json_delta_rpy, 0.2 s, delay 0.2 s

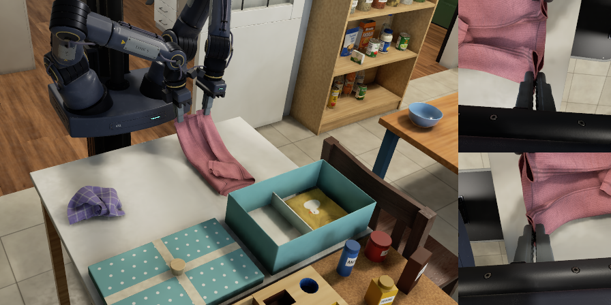R 337 70 117, 2 13 -99, 100 3 3, 3. L 332 174 117, 3 -13 -99, -100 -3 -3, 3. Base. Camera 1499 -562 945, -66 48 -58, 53 84 10

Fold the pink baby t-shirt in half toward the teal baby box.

{"right": {"position": {"x": 1.3, "y": -0.3, "z": 11.0}, "rotation": {"roll": 0.0, "pitch": 0.2, "yaw": -0.1}, "grip": 0.02}, "left": {"position": {"x": 0.7, "y": 0.3, "z": 10.3}, "rotation": {"roll": -0.1, "pitch": 0.7, "yaw": 0.0}, "grip": 0.00}}
